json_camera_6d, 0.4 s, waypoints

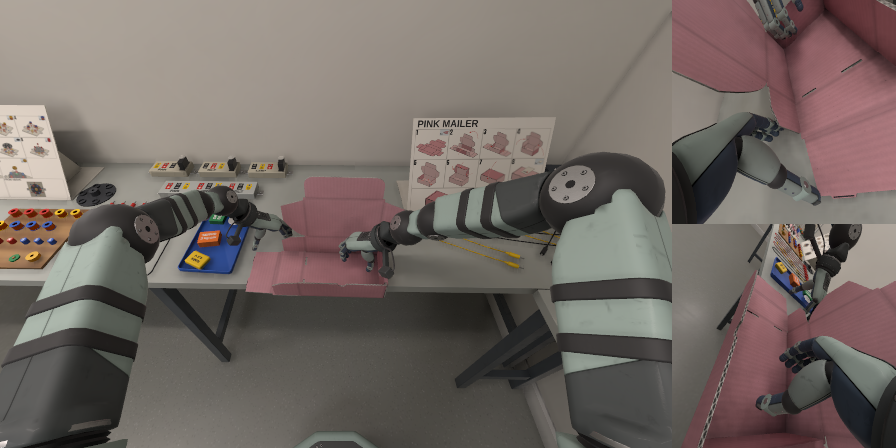R 53 99 702, 0 68 73, -86 -38 35, 54, tips 13 6 105, 17 73 105, 4 73 105, -10 73 102. L -181 54 784, -7 70 71, -91 25 -33, 81, tips 12 11 103, 18 -89 104, 3 -90 105, -11 -90 102. Base. Head 0 47. Camera 1445, 0 -68 -74
{"right": {"position": [0.053, 0.099, 0.702], "rotation": [-0.511, 0.631, -0.584, -0.859, -0.375, 0.347], "gripper": 0.054, "thumb": [0.013, 0.006, 0.105], "index": [0.017, 0.073, 0.105], "middle": [0.004, 0.073, 0.105], "ring": [-0.010, 0.073, 0.102]}, "left": {"position": [-0.181, 0.054, 0.784], "rotation": [0.402, 0.670, -0.623, -0.913, 0.245, -0.326], "gripper": 0.081, "thumb": [0.012, 0.011, 0.103], "index": [0.018, -0.089, 0.104], "middle": [0.003, -0.090, 0.105], "ring": [-0.011, -0.090, 0.102]}, "base": [0.000, 0.000, 0.000], "head": [-0.001, 0.821]}

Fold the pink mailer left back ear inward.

{"right": {"position": [0.053, 0.138, 0.743], "rotation": [-0.516, 0.631, -0.579, -0.856, -0.381, 0.349], "gripper": 0.054, "thumb": [0.013, 0.006, 0.105], "index": [0.017, 0.072, 0.105], "middle": [0.004, 0.073, 0.105], "ring": [-0.010, 0.073, 0.102]}, "left": {"position": [-0.167, 0.054, 0.787], "rotation": [0.404, 0.674, -0.618, -0.912, 0.248, -0.326], "gripper": 0.080, "thumb": [0.012, 0.011, 0.103], "index": [0.018, -0.088, 0.104], "middle": [0.003, -0.090, 0.105], "ring": [-0.011, -0.090, 0.102]}, "base": [0.000, 0.000, 0.000], "head": [-0.001, 0.821]}
